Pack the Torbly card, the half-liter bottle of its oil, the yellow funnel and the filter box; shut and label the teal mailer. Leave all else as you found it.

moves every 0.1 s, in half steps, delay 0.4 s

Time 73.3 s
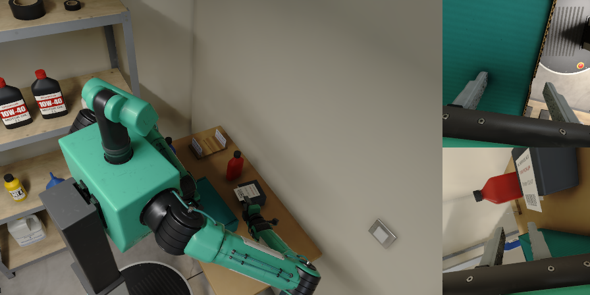C546 R556819469476536590507593465034e581738353 L491828458506600504416507446082e431761528

R497498499
hold
R494510506 L498482501
R489534516 L498450501498500501500
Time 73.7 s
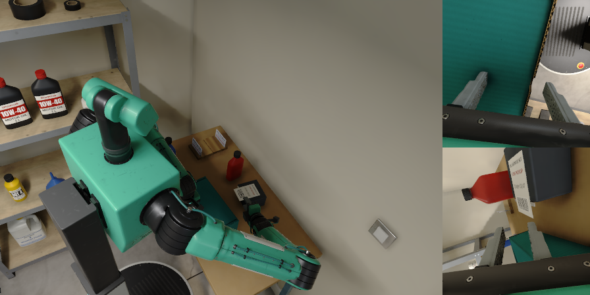C546 R556822470474537589511593464034e581737355 L491828458506600504416507446082e431761528

R484546528 L505436520498500504460
R482540539 L516446553498500504460
R481526546 L523470580498500504460
R483510548 L527490594498500504474e476456538
R487494536 L529502597e478460532
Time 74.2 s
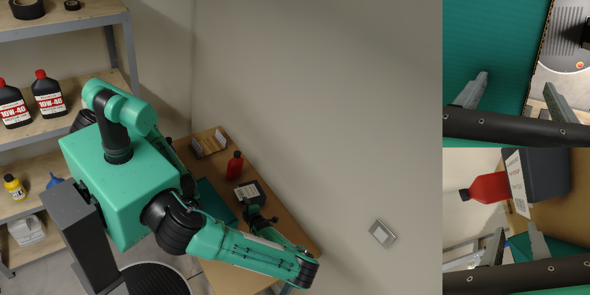C546 R555827472474537589511593464034e579742359 L491822458505600503416506446082e432758531

R492482517 L529504597497500502500e479464527
R497482502 L525502588
L519502570499500503500
L512502547
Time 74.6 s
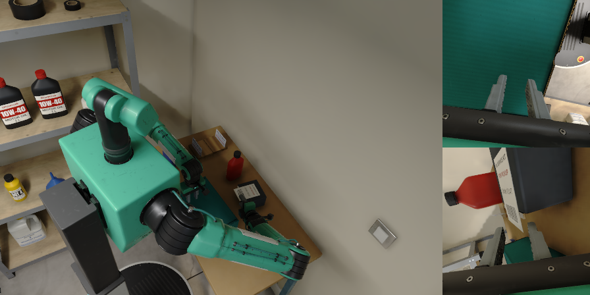C546 R552831482474537589511593465034e577746367 L497817475502600502416503446029e427749538

L505500520
L500498504
hold
R497496499500498500466
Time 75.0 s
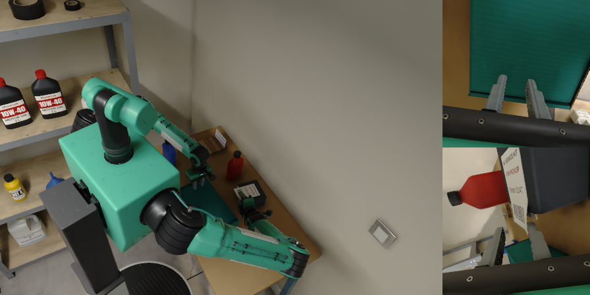C546 R551829483474537589511593464034e577746366 L502818492500600500416500446029e424745541

hold
hold
hold
R506496506502502499500
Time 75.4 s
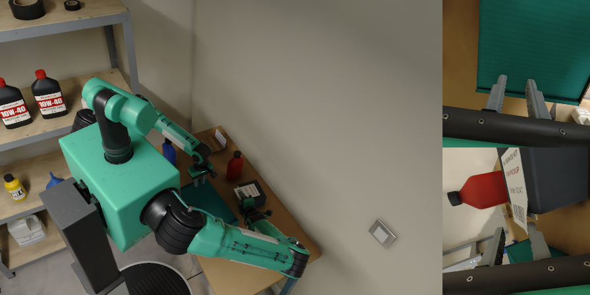C546 R551829483474537589511593464034e578745367 L502818493500600500416500446029e424744542

hold
hold
hold
hold
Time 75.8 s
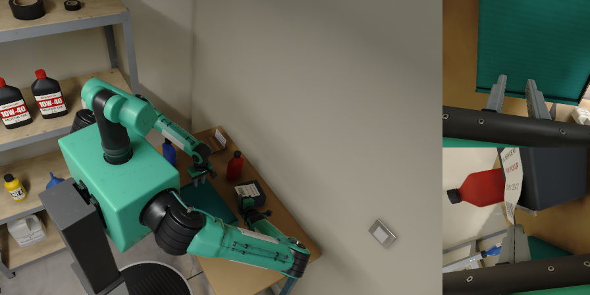C546 R551829483473537589511593464000e578745367 L502818493500600500416500446029e424744542

hold
R501462490
R502426480
R491406466498496508500
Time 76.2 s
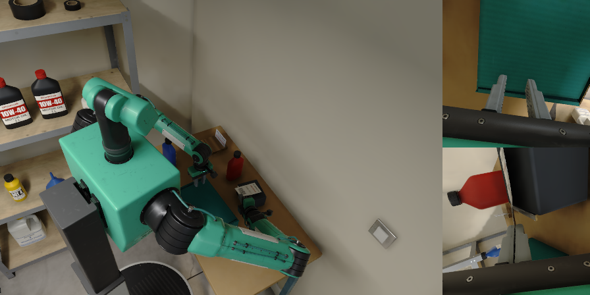C546 R551829483473537589511593464000e578745367 L502818493500600500416500446029e424744542

R470408455495492519500
R448420445493490527500
R425440438494488532500
R410462433493486535500
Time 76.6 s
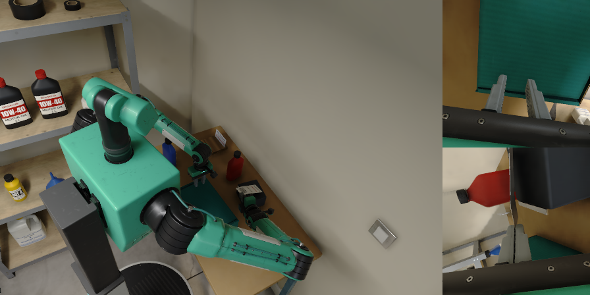C546 R552819481473537589510593464000e581738360 L502818494500600500416500446029e424745542

R403474430493488535500e508468498
R402482431493490535500e503486493
R403488433493490535500
R413494443493492530500
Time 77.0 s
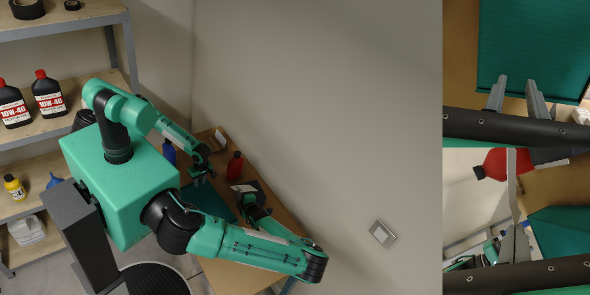C546 R540804469460534585494592461000e585725354 L502818493500600500416500446029e424745542

R435496458495494522500
R462498476
R485500491500498504500
R497500499
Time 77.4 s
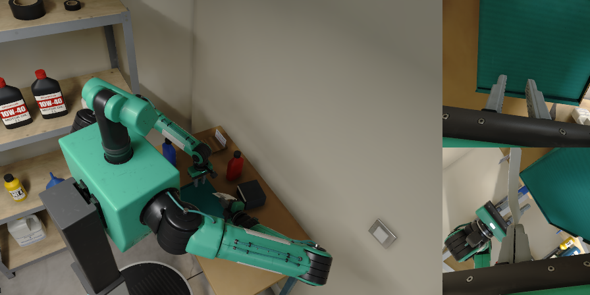C546 R521801455447527580475586455000e585724351 L502818493500600500416500446029e424745542

hold
R497502499
R495522499
R491544496 L501498495
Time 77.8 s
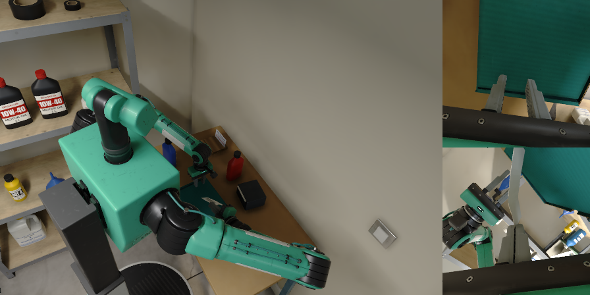C546 R514801451444524579469583453000e585726351 L502818493500600500416500446029e424744542

R483552492 L515500467
R476550484 L531502436
R471552480 L544502410
R474552481 L550500402
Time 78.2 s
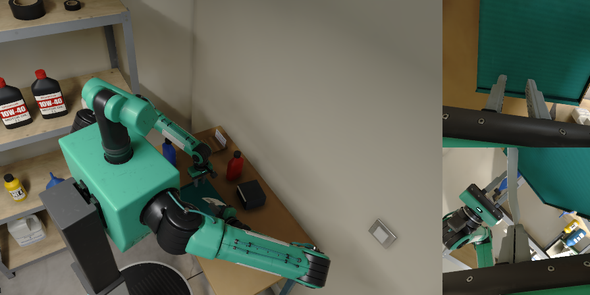C546 R514804451443524579470583453000e584729352 L502818493500600500416500446029e425745541

R480550486 L550502402
R483544492 L546506406e579522445
R488526496 L534520430
L521534454
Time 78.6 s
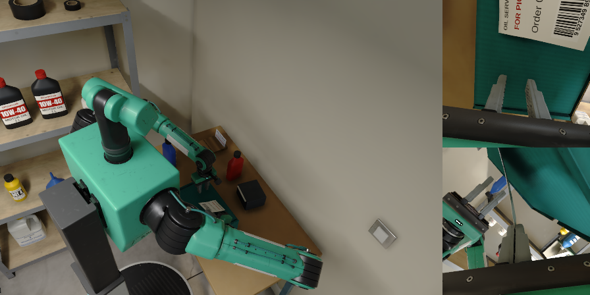C546 R509815448443524579469583453000e581738353 L510818480500600500416500446029e438750534

L506546480
L499546494
L497528499
L495518499
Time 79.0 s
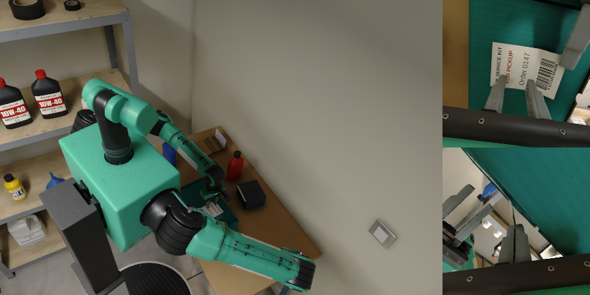C546 R507823446444523579469583454000e579742354 L519821463500600501416500446029e451755523

hold
R496498500
R496498500500500500514
hold
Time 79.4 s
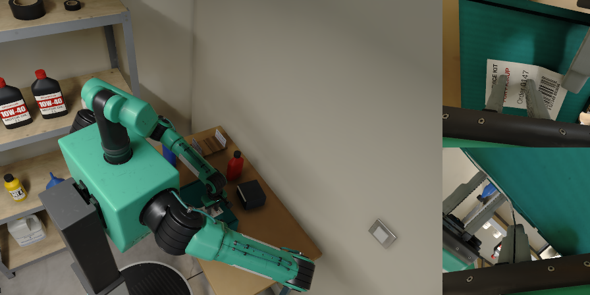C546 R507823446444524579470583453000e579742354 L519827461501600501416501446028e450757522

hold
hold
R503496493
R521488469
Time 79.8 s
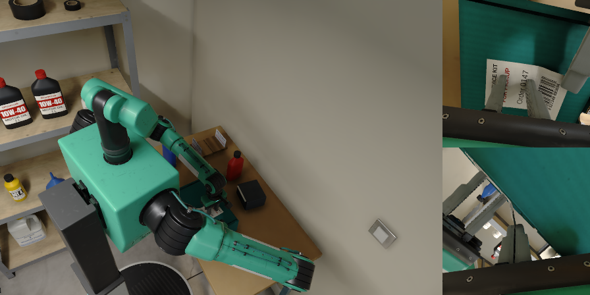C546 R507823446444524579470583454012e579743354 L519827461501600501416502446028e450757522

R542480442500500500540 L495514499
R558474422500500500540 L485498491
R563472415500500500540e510436433 L471480483
R563470412e504438430 L456480473
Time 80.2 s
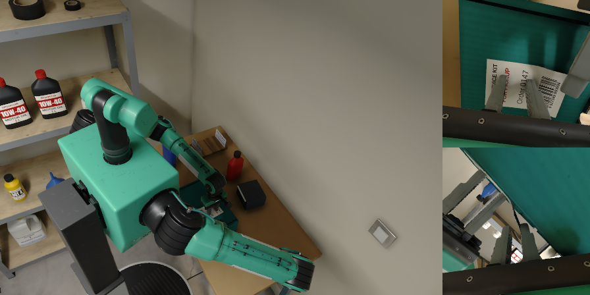C546 R507823445444524579470583453014e579741352 L519827461501600501416502446028e450757522

R559470412e500440434 L449492470
R551474427e498448447 L461516479
R541480444e495462456 L483526492
R525490468e493484474 L496522500
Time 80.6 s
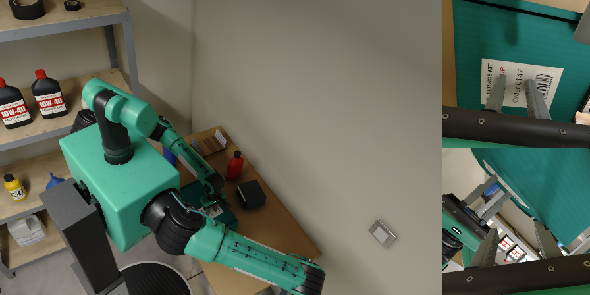C546 R520818429444524579469583453060e582728338 L516825459500600501416501446029e449757523

Re498496492
hold
hold
hold
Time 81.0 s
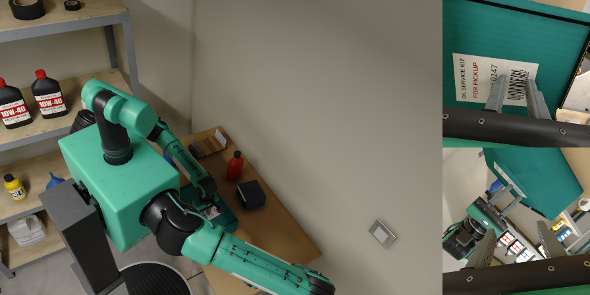C546 R530813415444524579470583453060e580719328 L510827455500600501416501446028e447759522

hold
R498460501500500500521 L498470501
R497422499 L496432505498500501540
R497410499e481448439 L480408524498500501540
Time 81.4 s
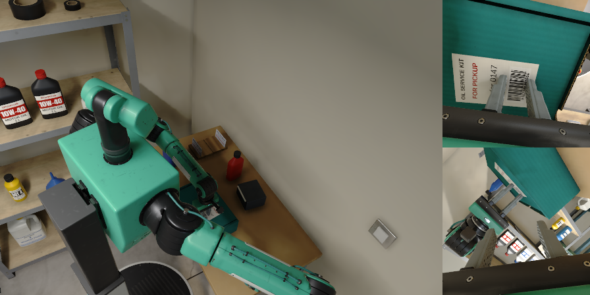C546 R530813414444524579469583453060e580719328 L510827455501600501416501446028e447759522

R495426499e478464445 L454416544500500500540
R495454499e487480471 L436434567500500500526
R496480500e496494493 L427454580
L425466588
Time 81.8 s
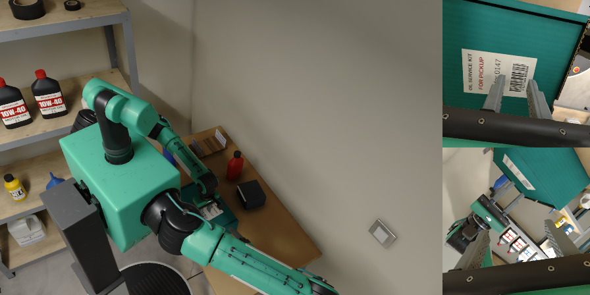C546 R531801414444524579469583453081e578712320 L509816457500600500416500446054e446755526

R498500501 L425466588
L423466585e396448549
L423466582e395444543
L435472570
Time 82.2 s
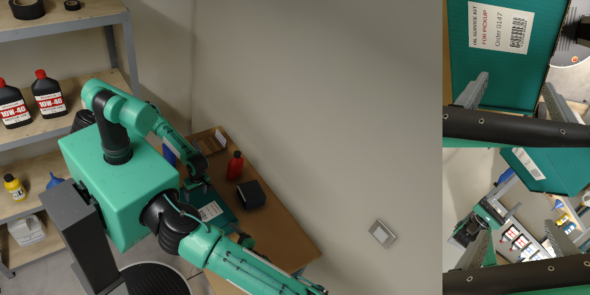C546 R530795414444524579469583453081e576709315 L495805472500600500416500446080e430746539

L450478556
L470486532
L488494512
hold
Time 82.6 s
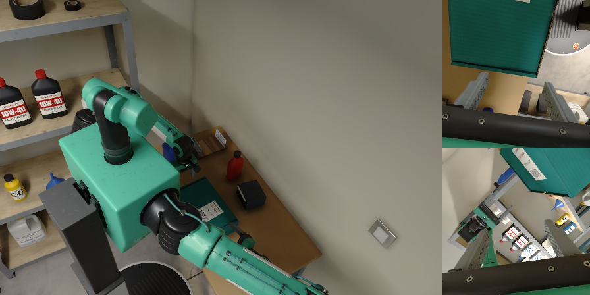C546 R530795414444524579469583453081e576709315 L481799489500600500416500446080e408736548

hold
R497498499
hold
hold
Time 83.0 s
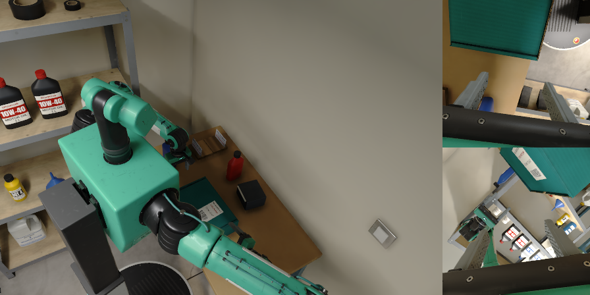C546 R530795414444524579469583453081e576709315 L477797493500600500416500446080e402733549

hold
hold
hold
hold
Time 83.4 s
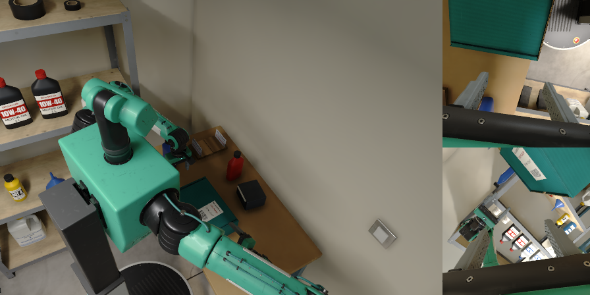C546 R530795414444524579469583453081e576709315 L477797493500600500416500446080e403733549

hold
hold
hold
hold
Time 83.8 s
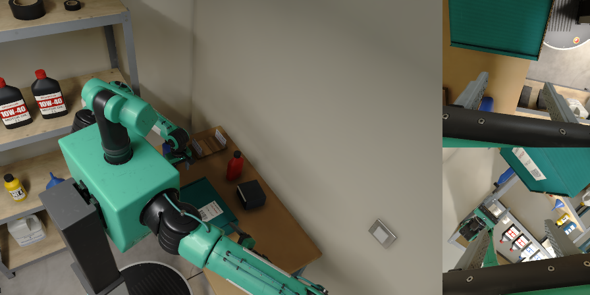C546 R530795414444524579469583453081e576709315 L477797493500600500416500446080e403733549

done
